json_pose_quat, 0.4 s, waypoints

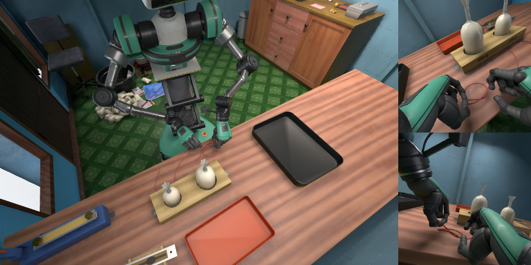R 523 -16 31, 53 50 -68, 81 -6 59, 4, tips 17 33 107, 18 61 108, 6 43 74, -10 40 66, -21 39 60. L 531 53 26, -9 -31 -95, -100 0 9, 0, tips 18 -41 107, 20 -51 109, 7 -45 63, -10 -43 56, -22 -42 51. Base. Camera 1000 -140 796, -59 15 -80, 31 95 -5
{"right": {"position": [0.523, -0.016, 0.031], "rotation": [0.036, 0.609, 0.685, 0.397], "gripper": 0.004, "thumb": [0.017, 0.033, 0.107], "index": [0.018, 0.061, 0.108], "middle": [0.006, 0.043, 0.074], "ring": [-0.010, 0.040, 0.066], "little": [-0.021, 0.039, 0.060]}, "left": {"position": [0.531, 0.053, 0.026], "rotation": [0.143, 0.702, -0.693, 0.079], "gripper": 0.000, "thumb": [0.018, -0.041, 0.107], "index": [0.020, -0.051, 0.109], "middle": [0.007, -0.045, 0.063], "ring": [-0.010, -0.043, 0.056], "little": [-0.022, -0.042, 0.051]}, "base": [0.000, 0.000, 0.000]}

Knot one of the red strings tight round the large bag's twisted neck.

{"right": {"position": [0.529, -0.023, 0.035], "rotation": [-0.049, 0.455, 0.806, 0.376], "gripper": 0.005, "thumb": [0.017, 0.033, 0.106], "middle": [0.006, 0.044, 0.074]}, "left": {"position": [0.531, 0.054, 0.025], "thumb": [0.018, -0.051, 0.101], "index": [0.021, -0.042, 0.102], "middle": [0.007, -0.044, 0.063], "ring": [-0.010, -0.044, 0.055]}}
